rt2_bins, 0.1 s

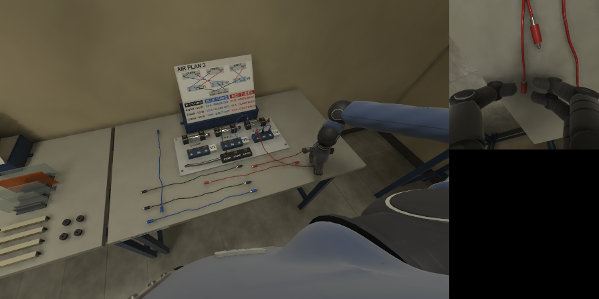R 477 -621 5, -2 -17 -99, 90 -43 5, 24, tips 0 -24 159, 15 23 160, -15 23 160. Base. Head -16 53. Camera 125 -31 830, 57 -16 -80, -28 -96 -1

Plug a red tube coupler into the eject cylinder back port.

0 128 128 126 128 128 128 214 128 128 128 128 128 128 128 128 128 128 128 128 128 128
